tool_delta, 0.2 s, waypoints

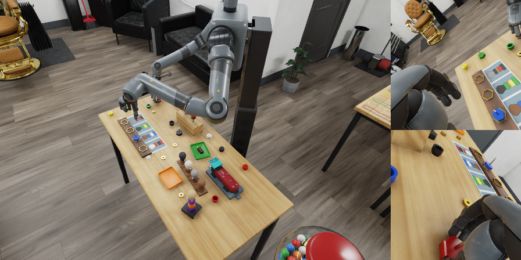R -249 1045 1400, 1 100 -1, -15 -1 -99, 31, tips 17 21 123, 26 69 125, 6 69 124, -13 40 64. L -304 777 930, 0 100 0, 65 0 -76, 58, tips 17 -9 124, 27 -84 125, 6 -84 124, -13 -40 66. Base. Camera 1064, 1 69 72, 100 -1 0

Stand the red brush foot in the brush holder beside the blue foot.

R502496494500499501485t501515497i499492498m500492498r500500497 L500500500500500500501t500500500i500500500m500500500r500500500 B500500500
